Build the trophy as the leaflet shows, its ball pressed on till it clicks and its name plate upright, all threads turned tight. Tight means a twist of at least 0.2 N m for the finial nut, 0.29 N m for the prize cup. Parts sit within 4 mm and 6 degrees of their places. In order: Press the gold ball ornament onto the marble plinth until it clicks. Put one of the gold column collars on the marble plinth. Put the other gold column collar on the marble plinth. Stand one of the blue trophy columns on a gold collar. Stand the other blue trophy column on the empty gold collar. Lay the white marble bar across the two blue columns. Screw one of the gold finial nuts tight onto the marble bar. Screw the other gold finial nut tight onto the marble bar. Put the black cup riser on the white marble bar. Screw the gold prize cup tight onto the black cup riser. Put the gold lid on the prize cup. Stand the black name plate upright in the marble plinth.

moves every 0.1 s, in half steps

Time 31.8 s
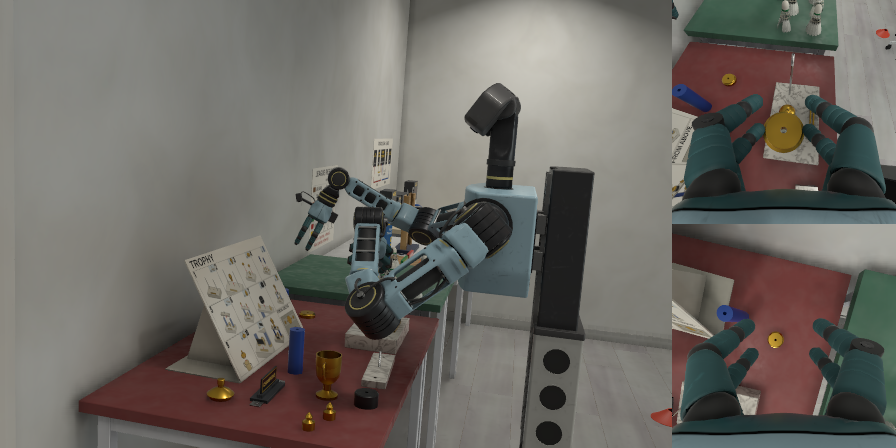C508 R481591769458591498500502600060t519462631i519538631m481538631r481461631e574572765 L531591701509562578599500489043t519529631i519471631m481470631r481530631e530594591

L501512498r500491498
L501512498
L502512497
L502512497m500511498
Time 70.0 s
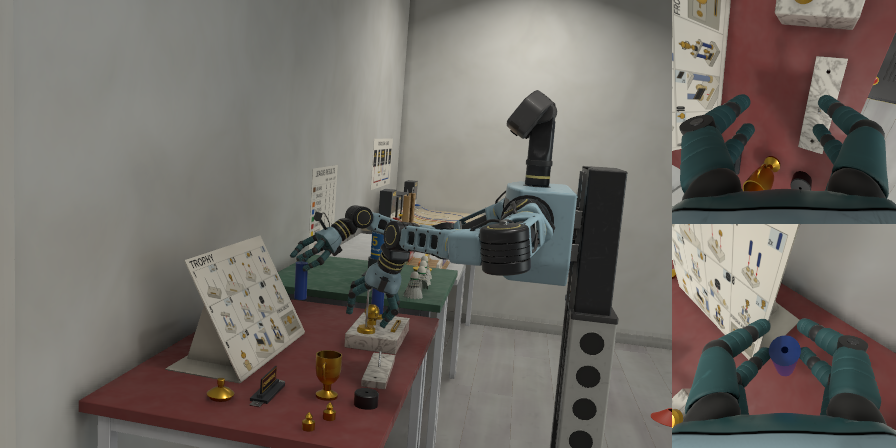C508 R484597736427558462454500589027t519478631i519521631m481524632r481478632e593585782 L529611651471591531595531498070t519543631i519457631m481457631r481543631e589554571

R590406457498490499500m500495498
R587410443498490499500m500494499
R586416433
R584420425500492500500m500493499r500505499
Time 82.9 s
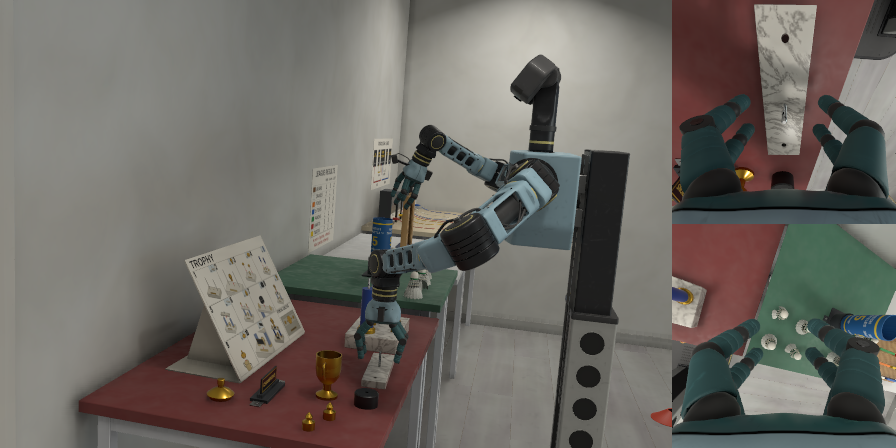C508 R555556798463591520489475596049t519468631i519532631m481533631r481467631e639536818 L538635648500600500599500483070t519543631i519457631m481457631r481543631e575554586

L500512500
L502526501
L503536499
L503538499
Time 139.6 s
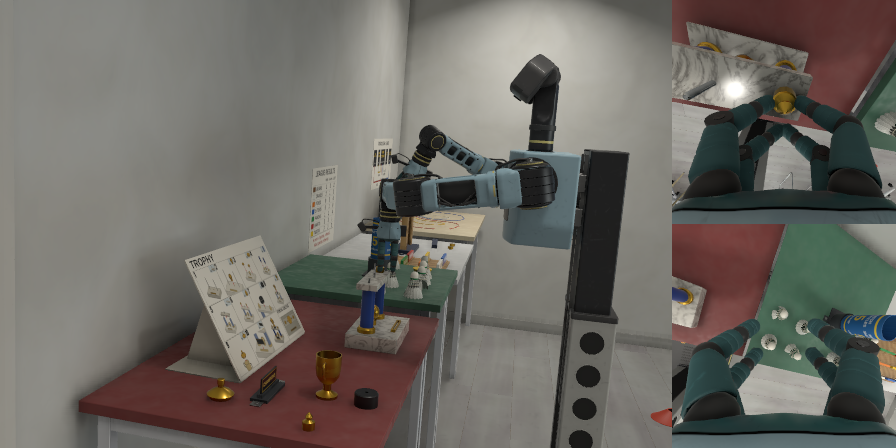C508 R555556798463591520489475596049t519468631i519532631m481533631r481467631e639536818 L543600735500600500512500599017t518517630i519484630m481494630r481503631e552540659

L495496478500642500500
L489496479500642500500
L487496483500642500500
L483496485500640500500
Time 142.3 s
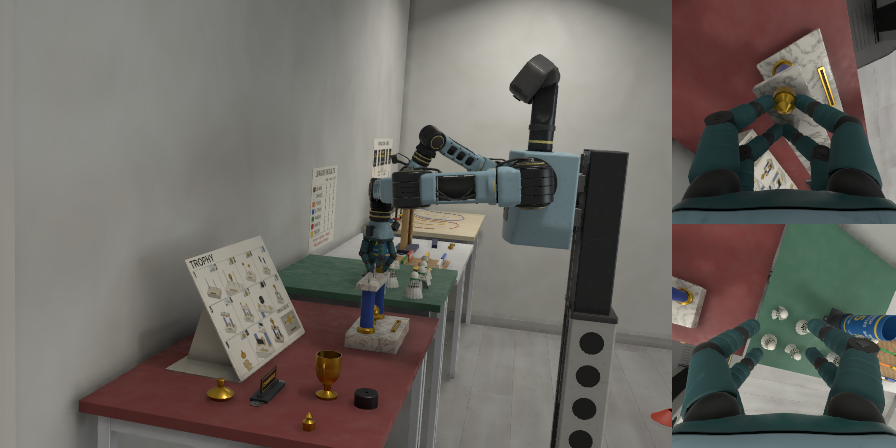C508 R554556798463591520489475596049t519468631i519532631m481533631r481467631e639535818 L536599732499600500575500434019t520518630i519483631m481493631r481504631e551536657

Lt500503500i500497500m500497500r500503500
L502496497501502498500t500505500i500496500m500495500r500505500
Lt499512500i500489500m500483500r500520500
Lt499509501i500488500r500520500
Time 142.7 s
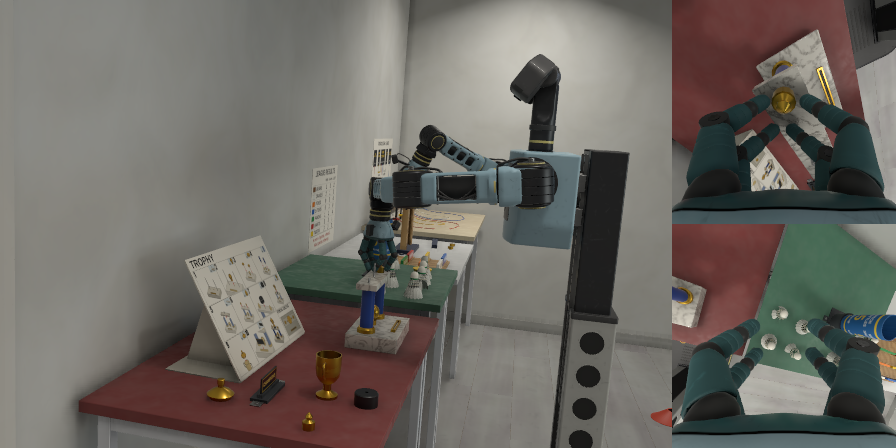C508 R555556798463591520489475596049t519468631i519532631m481533631r481467631e639536818 L536599732500600500575500434035t519526630i519475631m481484631r481514632e551536657

Lt499503501i500494500m500486500
Li500501500
Li500503500
L501496498
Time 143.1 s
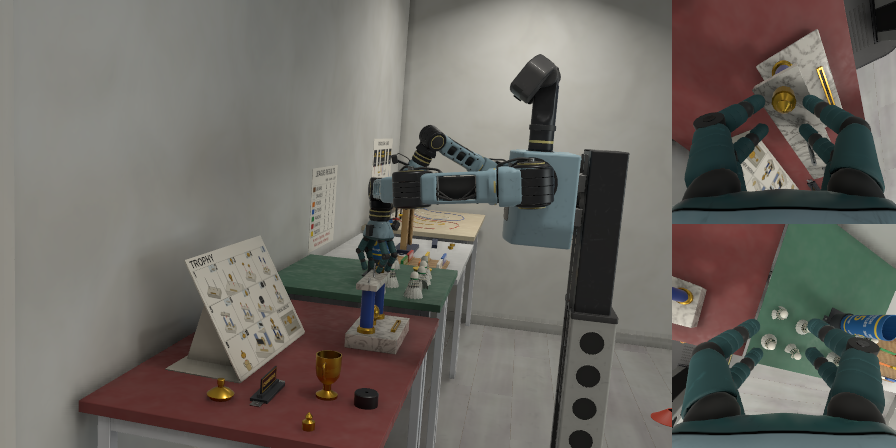C508 R555556798463591520489475596049t519468631i519532631m481533631r481467631e639536818 L536599732500600500575500434038t519527631i519473631m481474631r481526631e551536657

L501482498
L502466497500496500500
L503452495502480504500
L504444490507456507500
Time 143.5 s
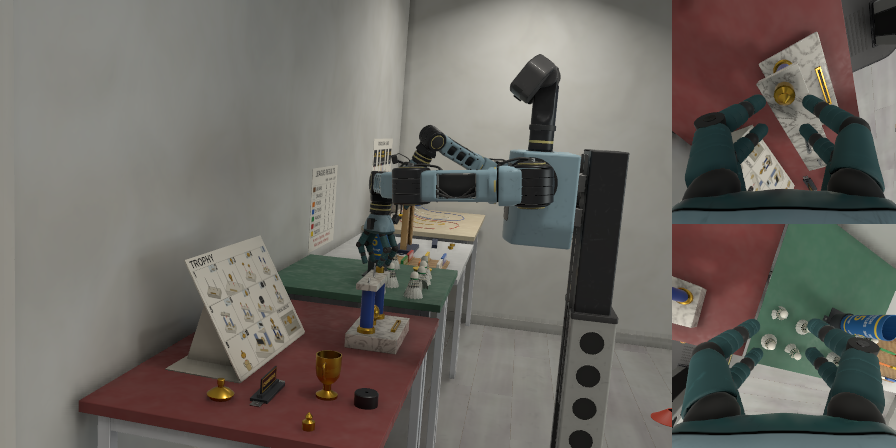C508 R555556798463591520489475596049t519468631i519532631m481533631r481467631e639536818 L536593732499600501579501439037t519527631i519473631m481473631r481526631e550534656

L503446476518428509500
L500448458527404510500
L497456432535390508500e481502387
L495464410540386504500e488510363
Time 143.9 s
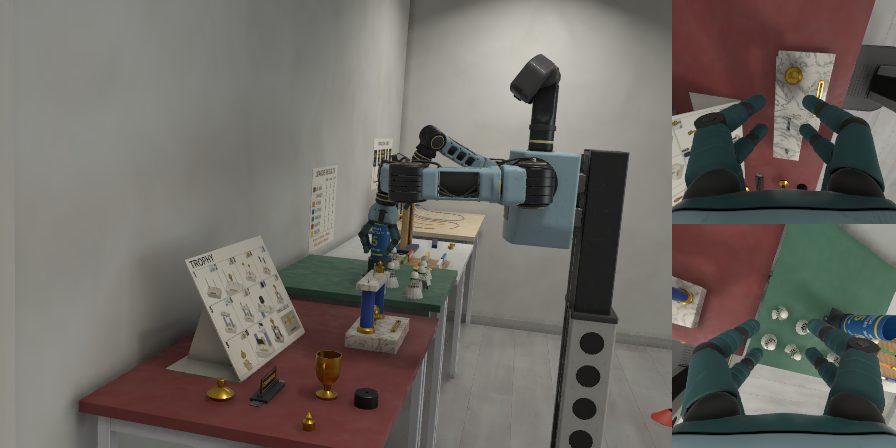C508 R555556798463591519489475596049t519468631i519532631m481533631r481467631e639535818 L535585725489598514599513492037t519527631i519473631m481473631r481526631e547531643

L490476390543388499500
L485490376542392493500
L480506370537398490500
L476524368533402488500
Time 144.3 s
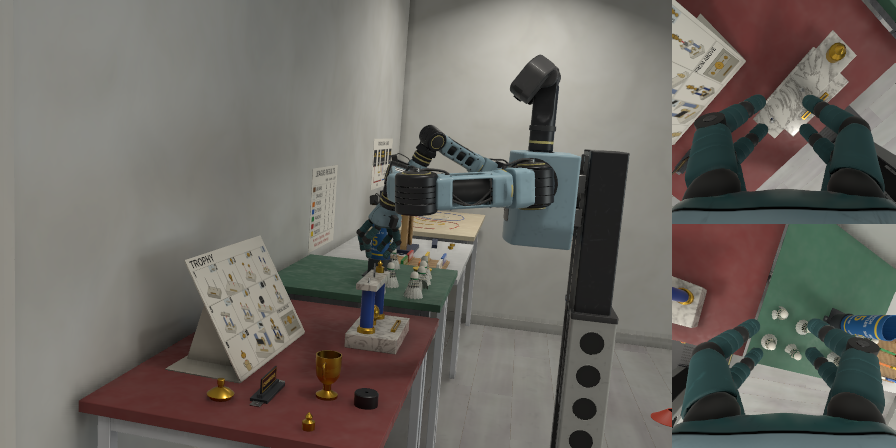C508 R555556798463591519489475596049t519468631i519532631m481533631r481467631e639536818 L532583704477593527584504555037t519527631i519473631m481473631r481526631e550534616

L473538373528404485500
L473552377524402484500
L474564383522398483500
L476572391521392485500
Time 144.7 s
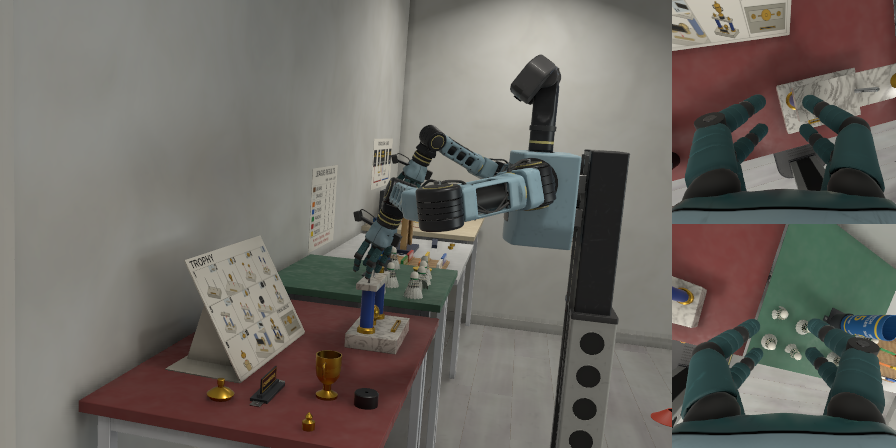C508 R555556798463591519489475596049t519468631i519532631m481533631r481467631e639536818 L528592683470592526538486592037t519527631i519473631m481473631r481526631e560539596

L480580403523390486500
L485584415522392488500
L490578433521408492500
L495562452518430494500
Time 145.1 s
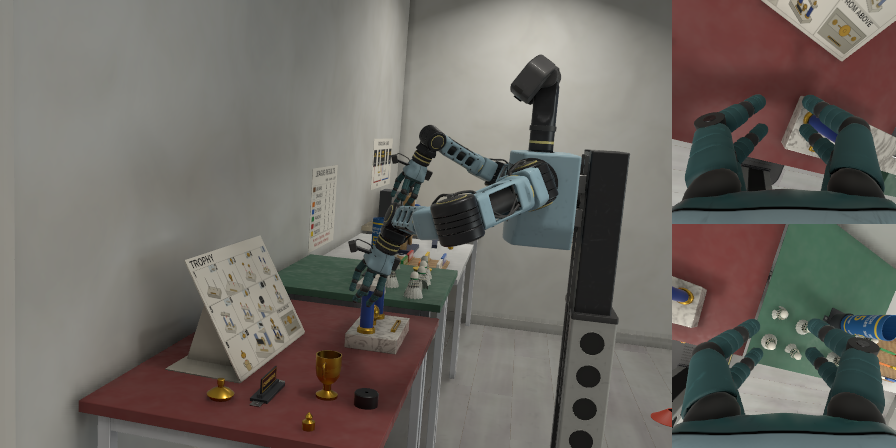C508 R555556798463591520489475596049t519468631i519532631m481533631r481467631e639536818 L525606669462591518478473594037t519527631i519473631m481473631r481526631e568544588

L500538474511458497500
L501518487
hold
hold
hold
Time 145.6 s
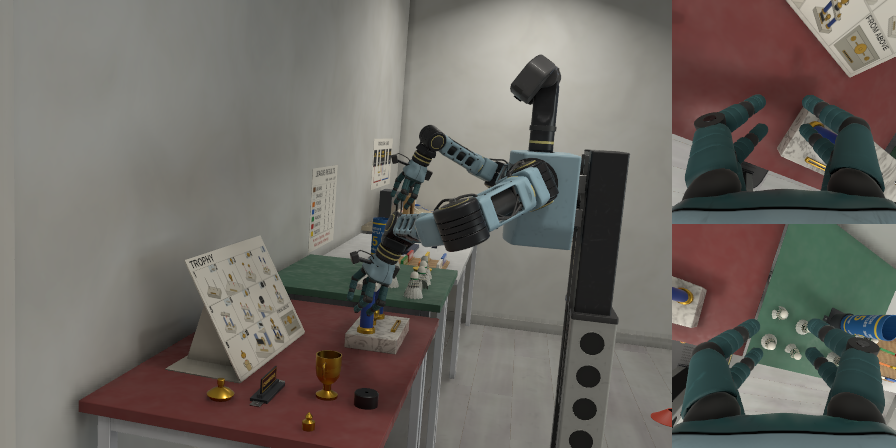C508 R555556798463591520489475596049t519468631i519532631m481533631r481467631e639536818 L525610667461591516466470589037t519527631i519473631m481473631r481526631e570546586

hold
hold
L500500500
L499502502
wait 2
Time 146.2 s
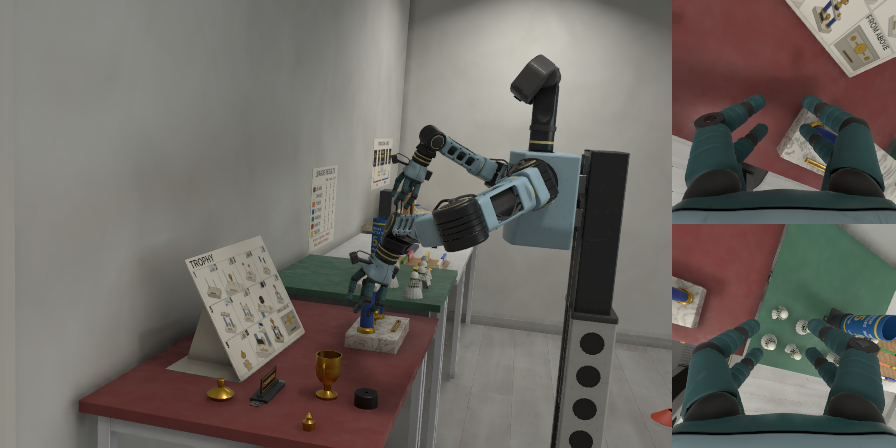C508 R555556798463591520489475596049t519468631i519532631m481533631r481467631e639536818 L524610667461591516466470589037t519527631i519473631m481473631r481526631e569546587

hold
B501501500
B505508500
B512521499
B519534498
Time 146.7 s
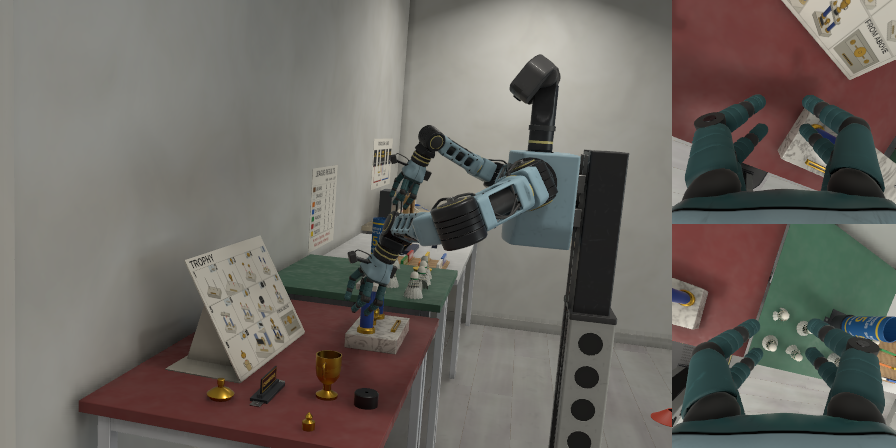C508 R553557796462591519489475596049t519468631i519532631m481533631r481467631e635536815 L522609665461591515466470589037t519527631i519473631m481473631r481526631e566546584

B523541498
B522540498
B518532498
B511519499
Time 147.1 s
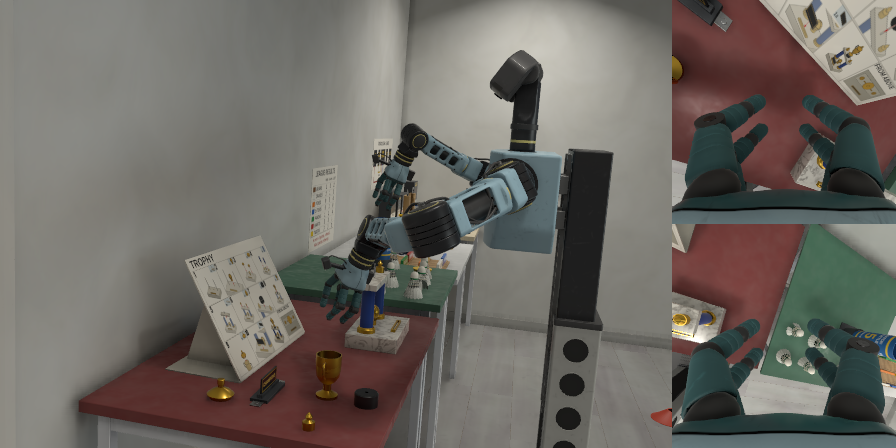C508 R538556780463591520489474596049t519468631i519532631m481533631r481467631e624536801 L507611650462591517467470589037t519527631i519473631m481473631r481526631e553546570

hold
hold
hold
hold
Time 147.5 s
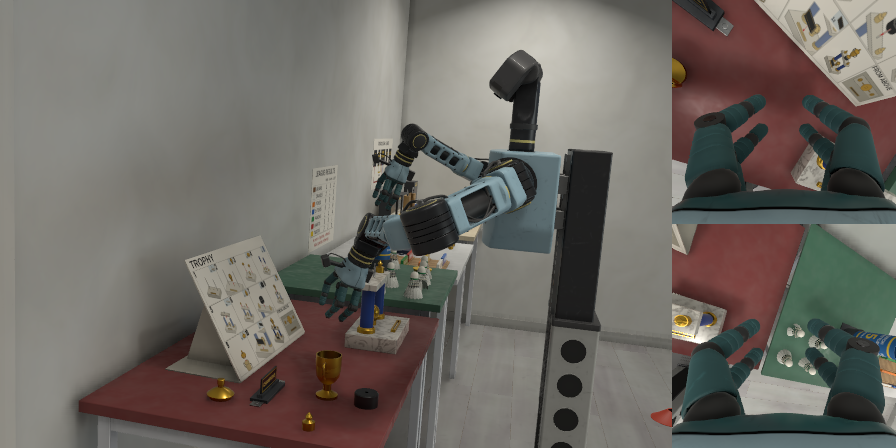C508 R539556781463591520490475596049t519468631i519532631m481533631r481467631e623536800 L508610650461591516467470590037t519527631i519473631m481473631r481526631e552546569

hold
hold
hold
hold
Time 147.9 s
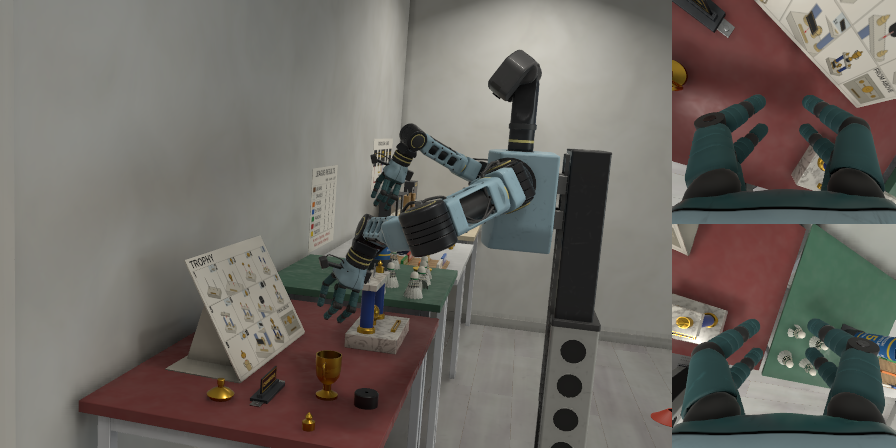C508 R538556780463591520489474596049t519468631i519532631m481533631r481467631e623536800 L507610649461591516467470589037t519527631i519473631m481473631r481526631e552546569

hold
hold
hold
L493500484508480495500
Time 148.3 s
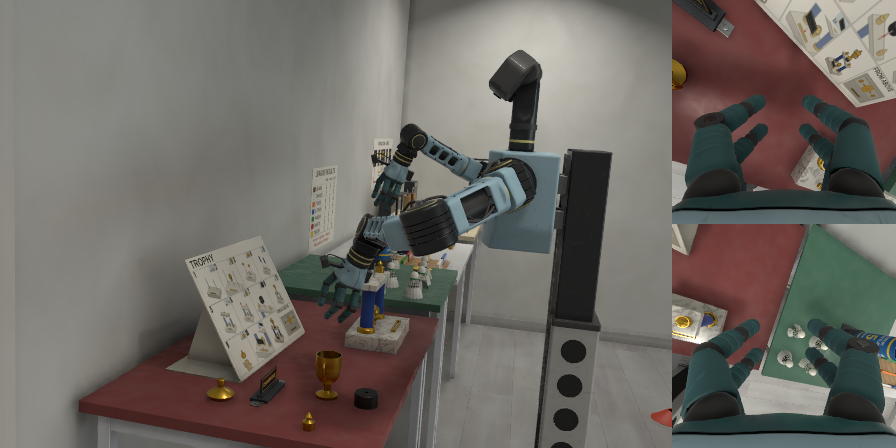C508 R538556781463591520489475596049t519468631i519532631m481533631r481467631e623536800 L507610650461591516467470589037t519527631i519473631m481473631r481526631e552546569

L487500468514456492500
L479500447524426489500
L473500429529406487500
L467498416533392488500
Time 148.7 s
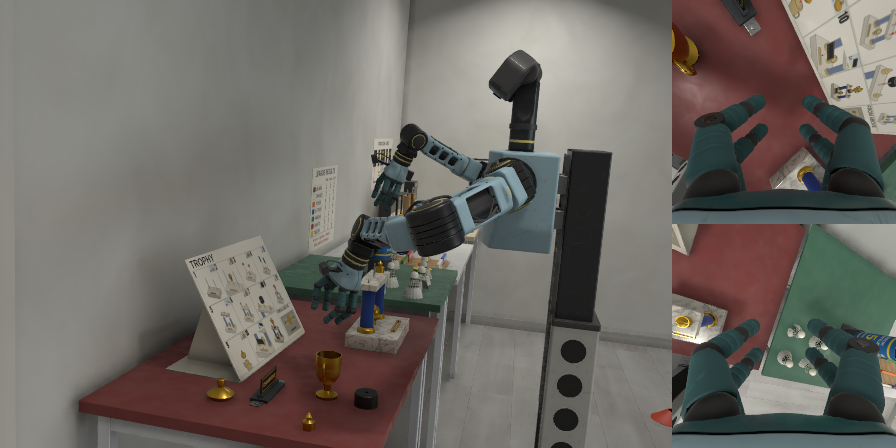C508 R538556781463591520489475596049t519468631i519532631m481533631r481467631e623536800 L504610642461591513436463567037t519527631i519473631m481473631r481526631e555545566

L464496410535386489500
L465494405536384492500
L466492403538384493500
L469494398539384491500
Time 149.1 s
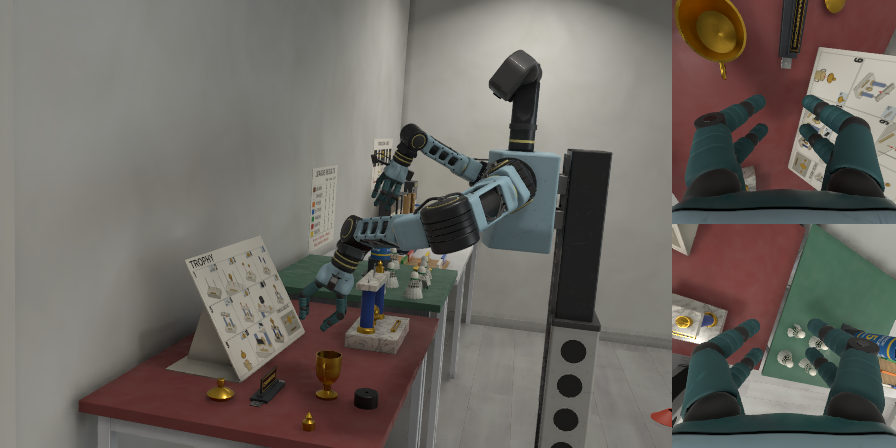C508 R538556781463591520489475596049t519468631i519532631m481533631r481467631e623536800 L498610626460592505408460502037t519527631i519473631m481473631r481526631e561542561

L470496397537384490500
L476500391538384488500
L481506387537384485500
L487514384536384484500
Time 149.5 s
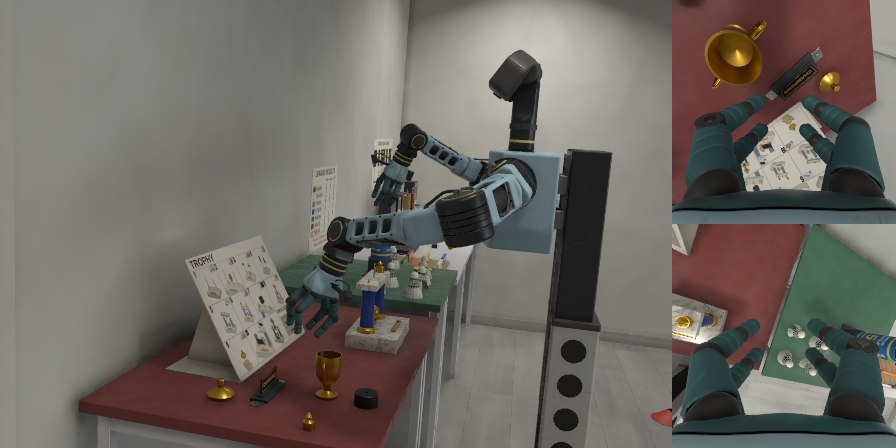C508 R538556780463591520489475596049t519468631i519532631m481533631r481467631e623536800 L493610607465594500429474434037t519527631i519473631m481473631r481526631e567538556

L494522381533384481500
L501532378532384480500
L508542378528384477500
L514552379524386477500
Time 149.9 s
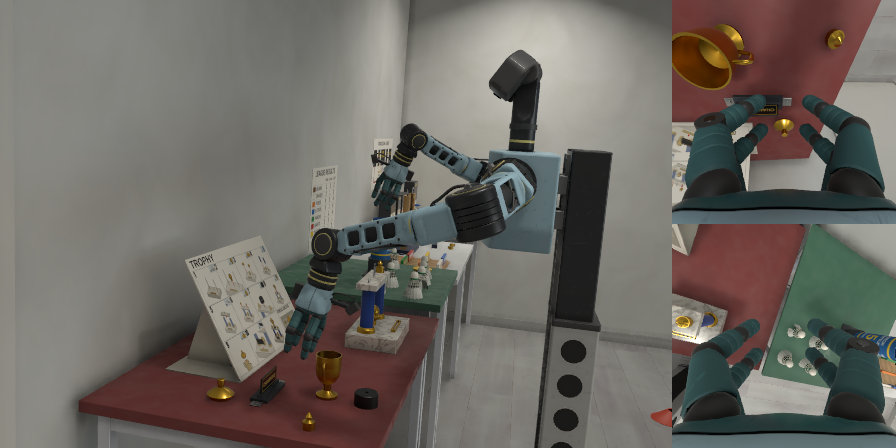C508 R538556780463591520489475596049t519468631i519532631m481533631r481467631e623536800 L493615586477597499488496401037t519527631i519473631m481473631r481526631e570536554

L518560384520386475500
L518566391516388475500e485514509
L517566405511392474500e478528517
L512556427505408480500e474528519
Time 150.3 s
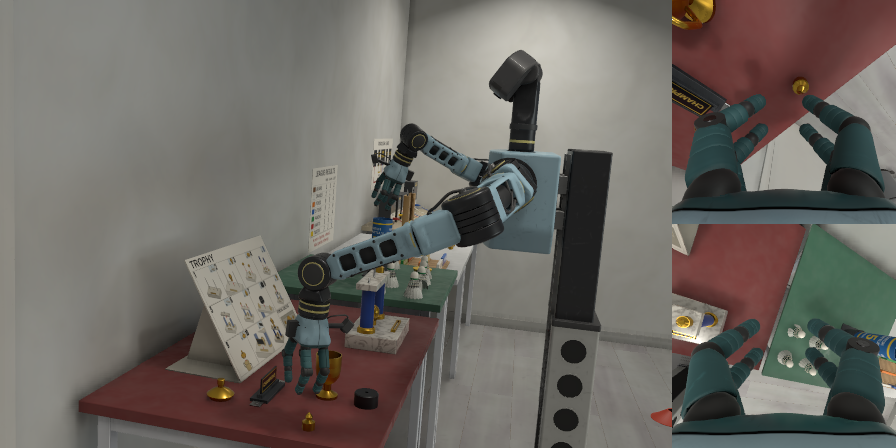C508 R538556780463591520489474596049t519468631i519532631m481533631r481467631e623536800 L496626567493600500553504416037t519527631i519473631m481473631r481526631e569538556

L509544451502428485500
L505526477500458493500
hold
L504502498498496499500
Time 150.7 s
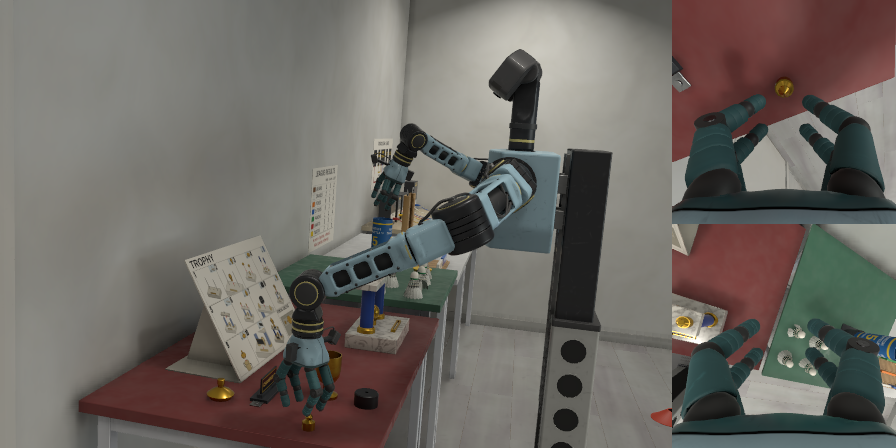C508 R538556780463591520489474596049t519468631i519532631m481533631r481467631e623536800 L497632561500600501578501437037t519527631i519473631m481473631r481526631e566542558

hold
hold
L502514501500498500500
L503532502
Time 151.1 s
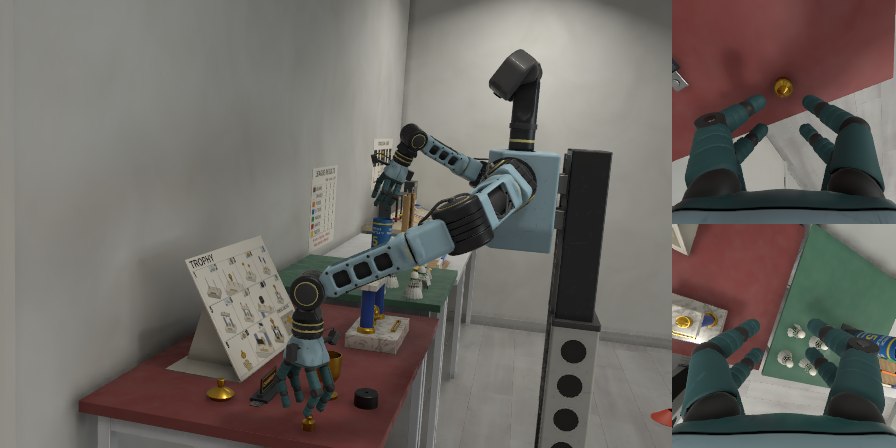C508 R538556780463591520489474596049t519468631i519532631m481533631r481467631e623536800 L498633561500600500578500437037t519527631i519473631m481473631r481526631e565542558

L503544502
L502546501
L502538501
L502530501
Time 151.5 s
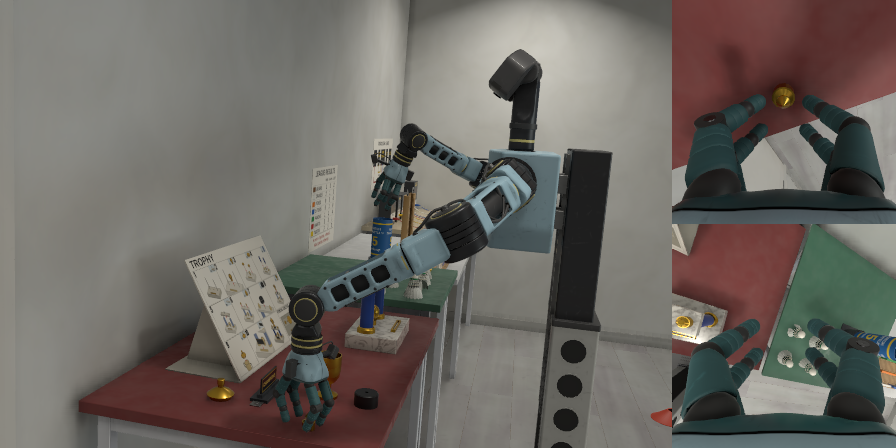C508 R538556780463591520489474596049t519468631i519532631m481533631r481467631e623536800 L498641561501600500579500438037t519527631i519473631m481473631r481526631e563546560

L502518501
hold
hold
hold
Lt500494500i500506500m500506500r500494500
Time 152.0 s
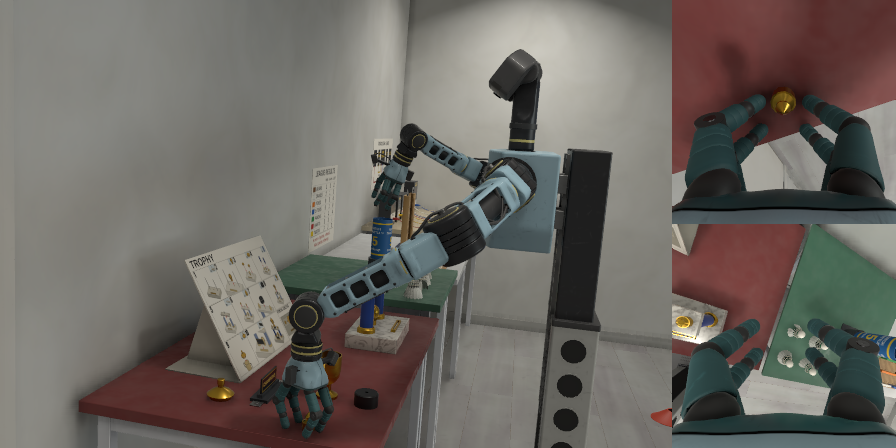C508 R538556780463591520489474596049t519468631i519532631m481533631r481467631e623536800 L498643561500600500578500438037t519527631i519473631m481473631r481526631e563548561

Lt500488500i500512500m500512500r500488500
Lt500488500i500512500
Lt500493498i500511497m500510497r500489497
Lt500485493i500523490m500522490r500478490
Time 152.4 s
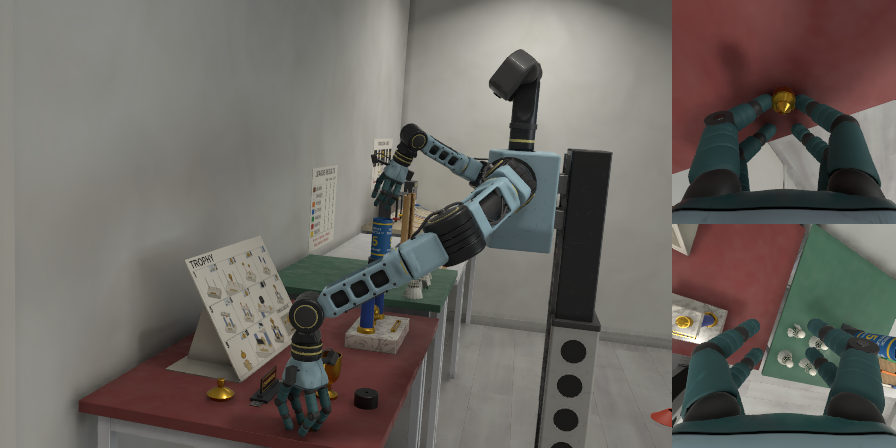C508 R538556780463591520489474596049t519468631i519532631m481533631r481467631e623536800 L498643561500600500578500438020t519518632i519481632m481484631r481515631e563548561

Lt500479489i500532482m500528484r500471483
L503496499t500481491i500529485m500522488r500478488
L503486499t500480491i500531484m500517491
L503470502500502500500
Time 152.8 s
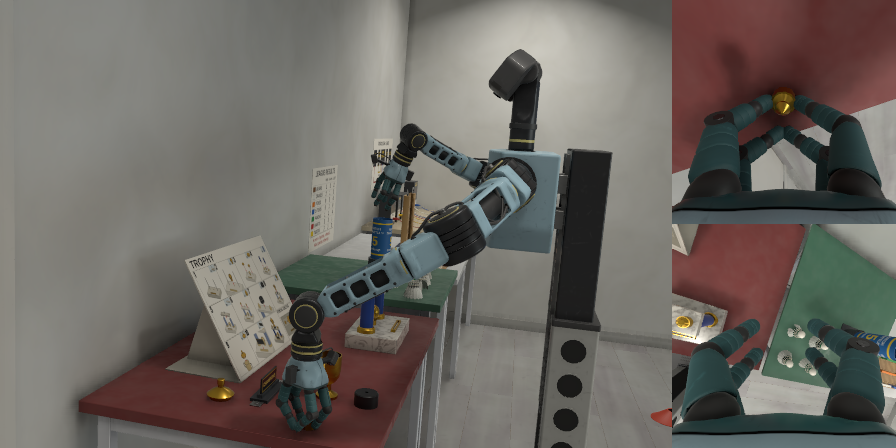C508 R538556780463591520489474596049t519468631i519532631m481533631r481467631e623536800 L498643561500600500578500438017t519516630i519482631m481494626r481505626e563547561

L503446511500514500500
L505424526500526500500
L507410554500538500500
L510406579500544500500t500482493i500530485m500515492r500484492
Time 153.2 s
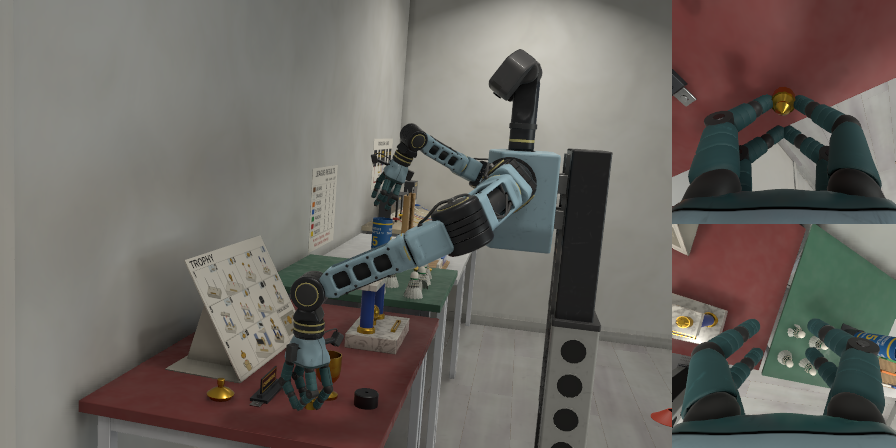C508 R538556780463591520489474596049t519468631i519532631m481533631r481467631e623536800 L498632565500600500570500429017t519516630i519482631m481495626r481505626e566541558

L509410600500544500500i500529485r500485492
L509416611501544498500
L508424620501542498500i500528486m500514492
L507428625501540498500t500483493m500513493r500486493
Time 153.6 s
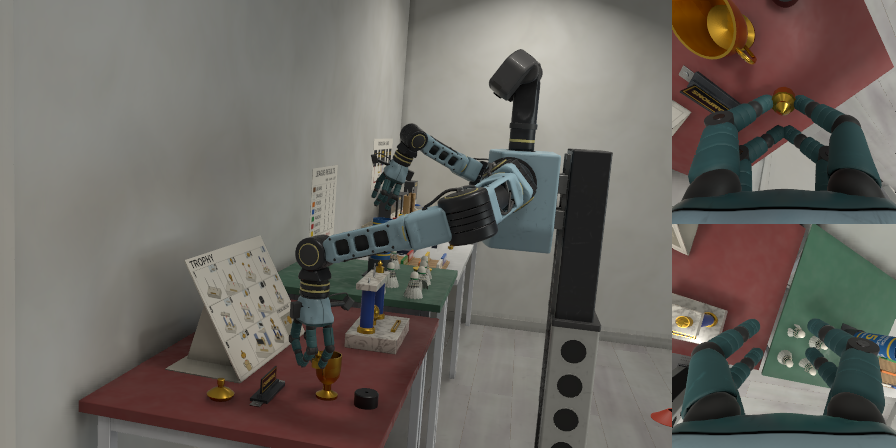C508 R538556780463591520489474596049t519468631i519532631m481533631r481467631e623536800 L499617583500600500549500413018t519516630i519482631m481495627r481505627e567538556

L508434627501538498500i500527487r500487493
L509440630501538498500m500512493
L509444633501538498500t500484494i500526488
L511448634500538500500m500512494r500488493e445518543
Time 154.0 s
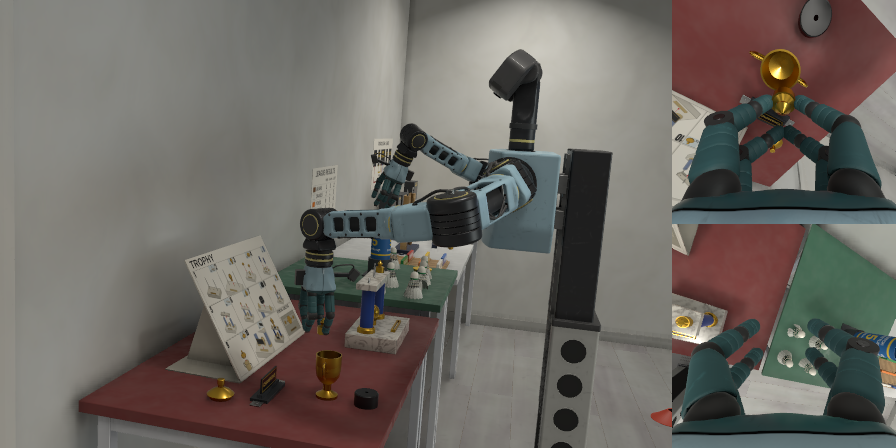C508 R538556780463591520489474596049t519468631i519532631m481533631r481467631e623536800 L500606605500600500528500404018t519516630i519482631m481494627r481505627e561540560

L511452634500536500500e440516552
L514458633500536500500
L517462635501536498500
L519466636501536498500
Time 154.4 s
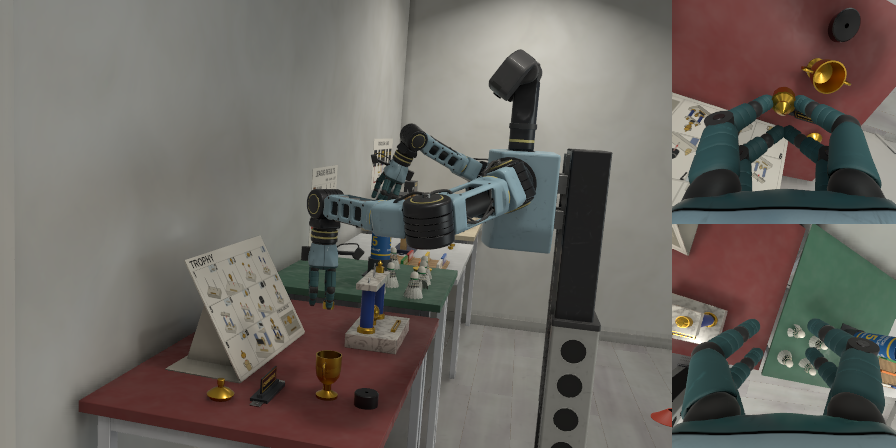C508 R538556780463591520489474596049t519468631i519532631m481533631r481467631e623536800 L501599629500600500507500400018t519516630i519482631m481494627r481505627e550543570

L522468636502536501500t500485494i500525488m500511494r500489494
L526472636502536501500
L530476637502534501500
L536480635500534500500
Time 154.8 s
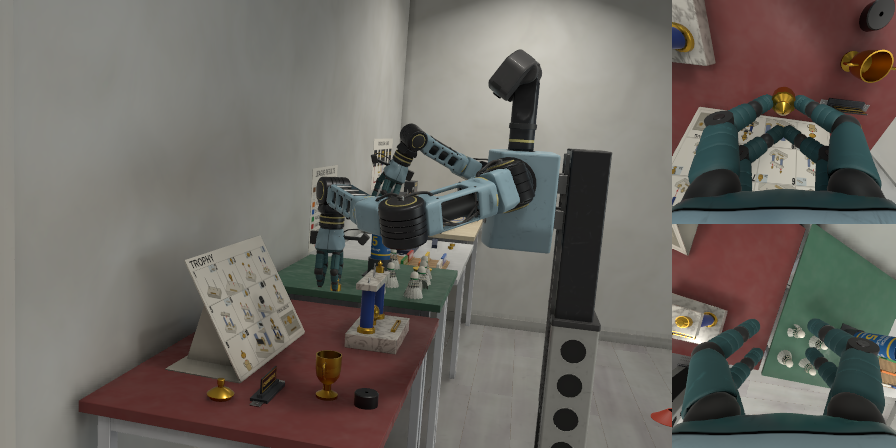C508 R538556781463591520489474596049t519468631i519532631m481533631r481467631e623536800 L505594653500600500485500401018t519516630i519482631m481494627r481505627e540546585

L539484635500532500500
L541488634502530501500
L545492632502526501500
L551496630502524501500
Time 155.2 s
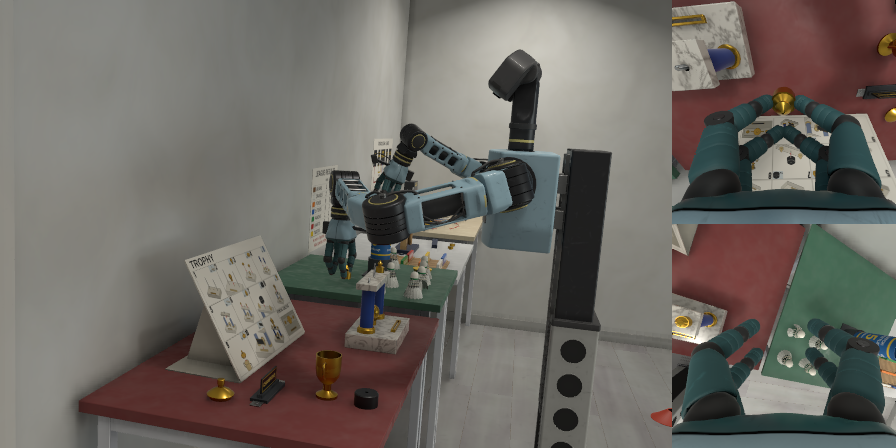C508 R538556781463591520489474596049t519468631i519532631m481533631r481467631e623536800 L511592676500600499467499405018t519516630i519482631m481494627r481505627e533547604

L553498627503522499500
L553502620503520499500
L546502600502516501500
L538502575502512501500
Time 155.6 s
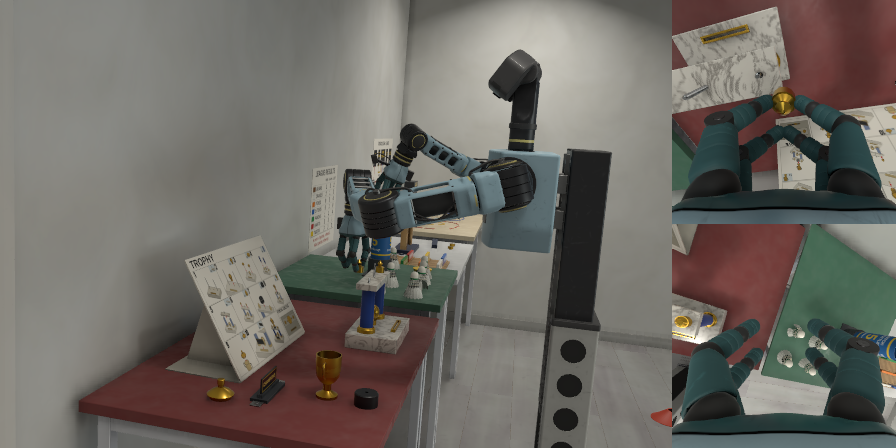C508 R539556781463591520489475596049t519468631i519532631m481533631r481467631e623536800 L519592698501600499456499410018t519516630i519482631m481494627r481505627e532547624

L525502544
hold
hold
hold
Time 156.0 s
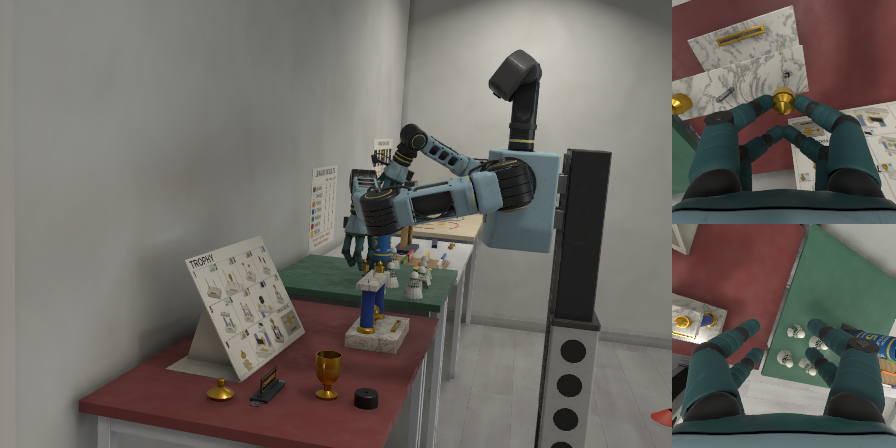C508 R539556781463591520489475596049t519468631i519532631m481533631r481467631e623536800 L522592704500600499453499412018t519516630i519482631m481494627r481505627e533547629

hold
L501498498502500501500
hold
L503498495500496500500
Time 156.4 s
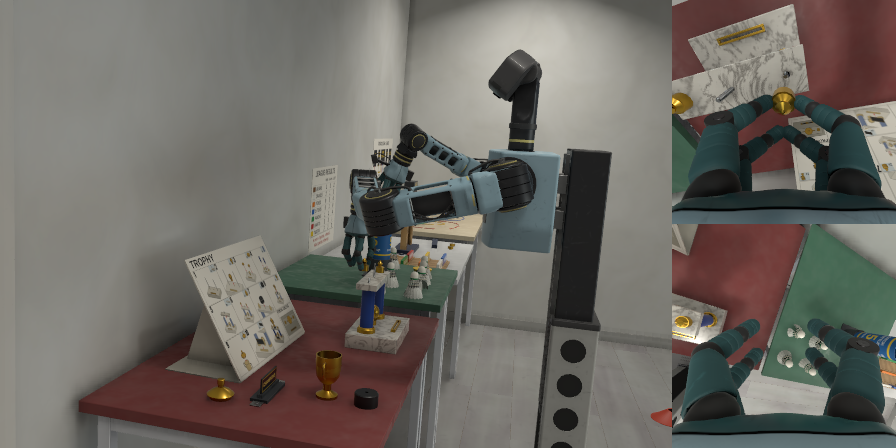C508 R539556781463591520489475596049t519468631i519532631m481533631r481467631e623536800 L522592704500600500453500412018t519516630i519482631m481494627r481505627e533547628

L509500489500488500500
L514500485500480500500
L518502483500476500500
L517504484500478500500
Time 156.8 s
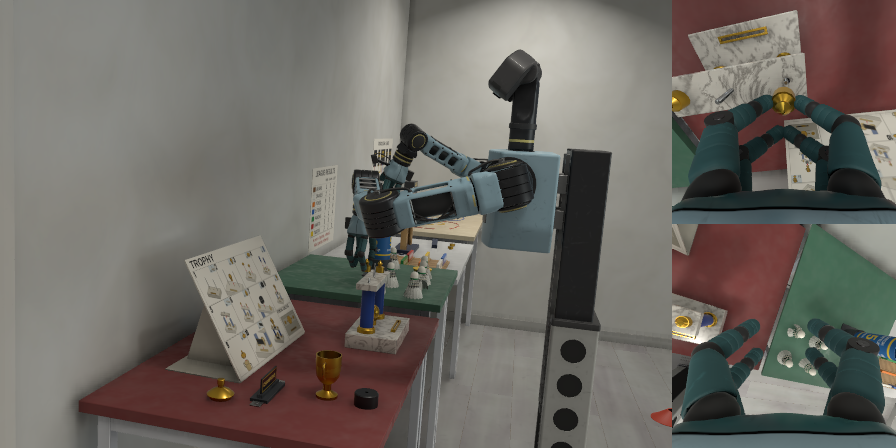C508 R538556781463591520489475596049t519468631i519532631m481533631r481467631e623536800 L524592702500600500462500408018t519516630i519482631m481494627r481505627e533548627

L513506487500484500500
L511508490500488500500
L507510493
L503512495
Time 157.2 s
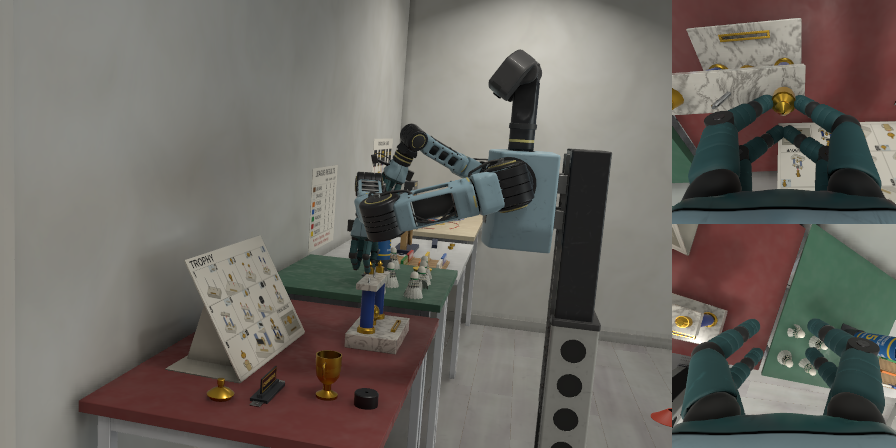C508 R539556781463591520489475596049t519468631i519532631m481533631r481467631e623536800 L526594701500600500470500405018t519516630i519482631m481494627r481505627e533549625

L502512497
L501512498
L501512498
L502512497
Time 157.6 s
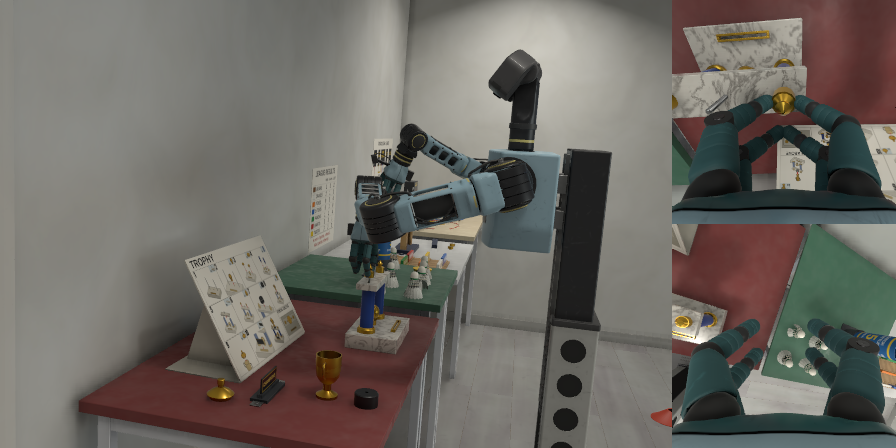C508 R539556781463591520489475596049t519468631i519532631m481533631r481467631e623536800 L526596701500600500470500405018t519516630i519482631m481494627r481505627e534550625

L502516497
L502514497
L501512498
hold
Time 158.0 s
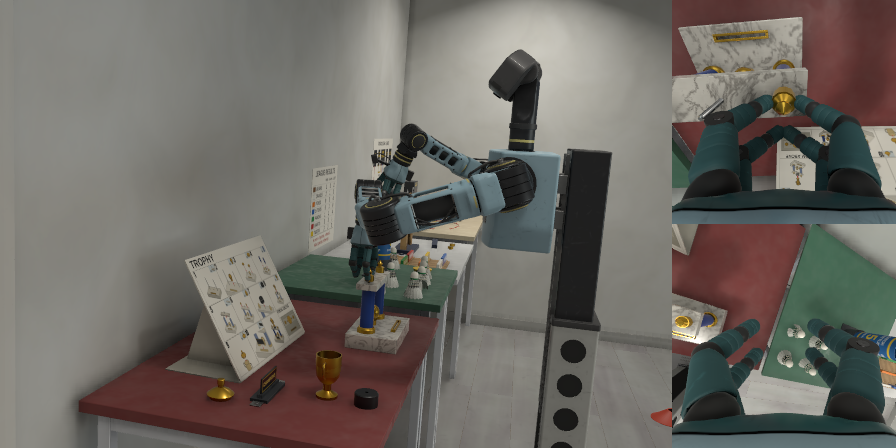C508 R539556781463591520489475596049t519468631i519532631m481533631r481467631e623536800 L526599700500600500470500405018t519517631i519483631m481494627r481505627e534551625

hold
hold
L506500506500546500500
L509502512500594500500
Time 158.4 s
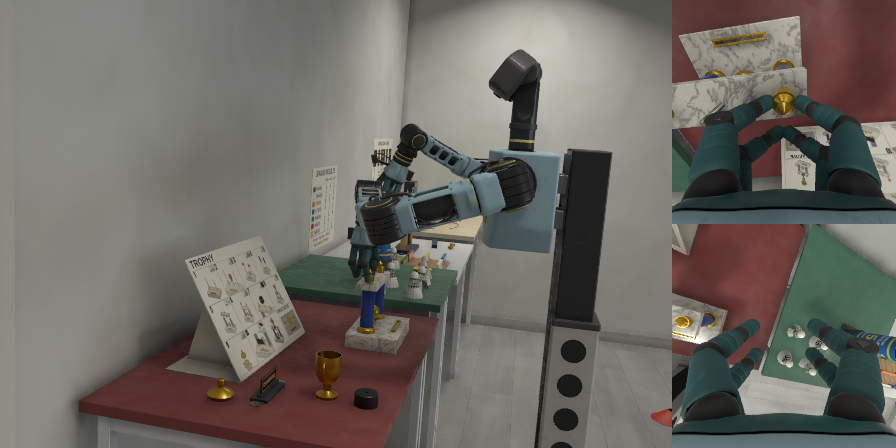C508 R538556781463591520489475596049t519468631i519532631m481533631r481467631e623536800 L526599701500600500457500410018t519517631i519483631m481494627r481505627e534551625

L514502516500628500500
L517500515500638500500
L521500511500640500500i500526488m500512494r500488494
L524500508502642501500
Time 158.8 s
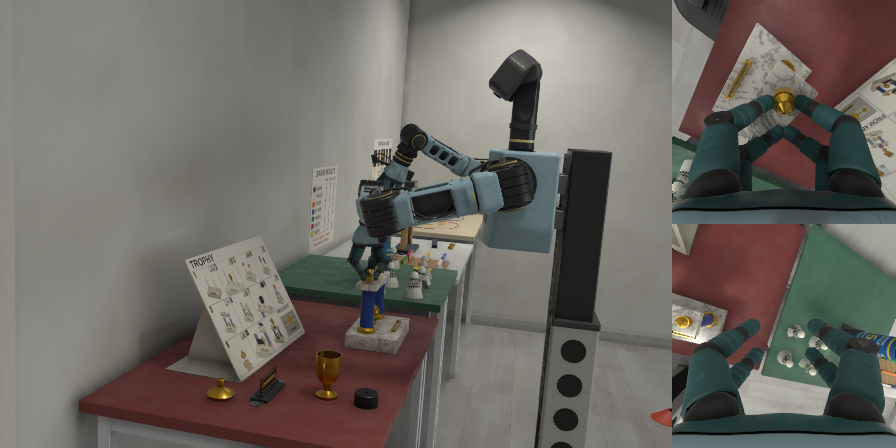C508 R539556781463591520489475596049t519468631i519532631m481533631r481467631e623536800 L529599704500600499405500469018t519517631i519483630m481494627r481505627e533548627

L524500503502642501500
L523500498500640500500
L523500493500640500500
L521500489500640500500
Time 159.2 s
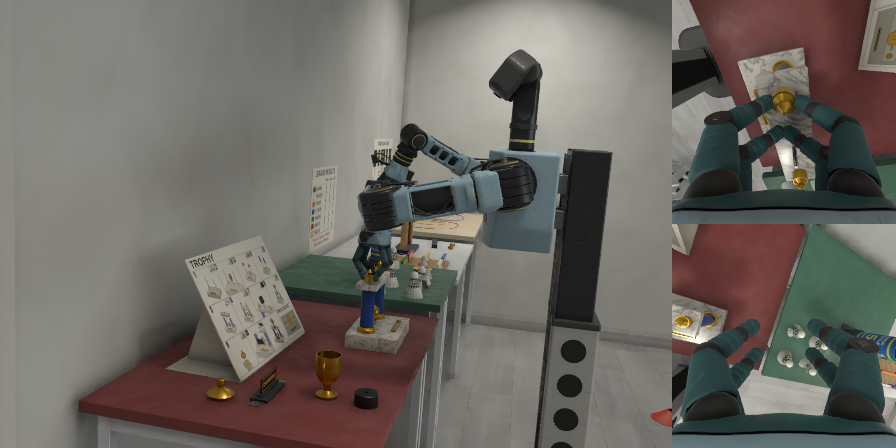C508 R539556781463591520489475596049t519468631i519532631m481533631r481467631e623536800 L533599703500600500414500550018t519517631i519483631m481494627r481505627e532545627

L517500484501642498500
L514500481501642498500
L511500479500642500500
L507500478500642500500
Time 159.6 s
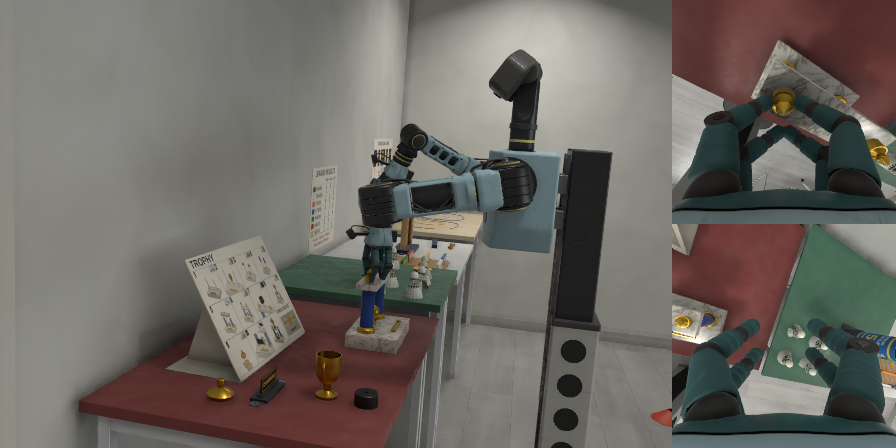C508 R539556781463591520489475596049t519468631i519532631m481533631r481467631e623536800 L535599700500600500481500598018t519516630i519482631m481494627r481505627e531542624

L502500478500642500500
L497500479500642500500
L492500479500642500500
L488500481500640500500
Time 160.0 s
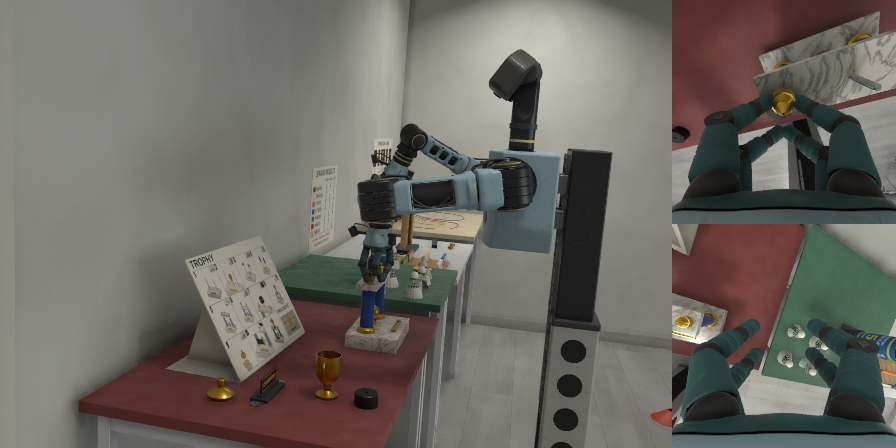C508 R539556781463591520489475596049t519468631i519532631m481533631r481467631e623536800 L534599696500600500561500579018t519516630i519482631m481494627r481505627e530539621

L485500486500640500500
L481500488500642500500
L481500493500642500500
L478500498498642499500t500486495i500526488m500511494r500489494
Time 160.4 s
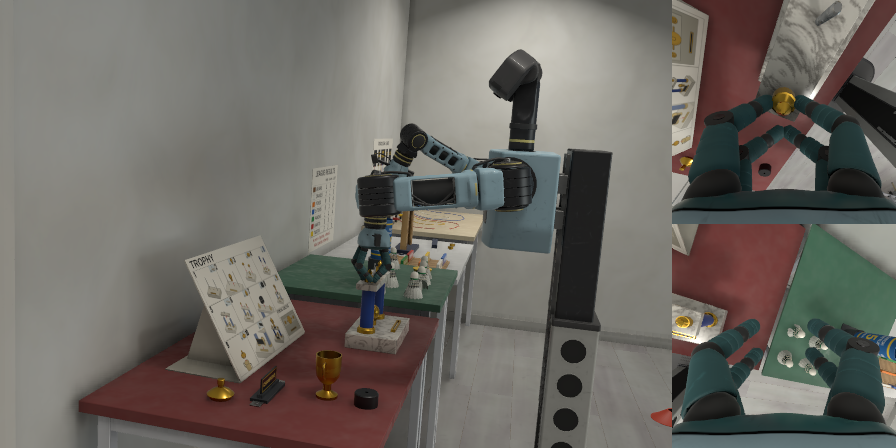C508 R539556781463591520489475596049t519468631i519532631m481533631r481467631e623536800 L531599694500600500600500507018t518516630i519482631m481494627r481505627e530537618

L479500503498642499500
L480500506500642500500
L484500511500640500500
L486500515500632500500
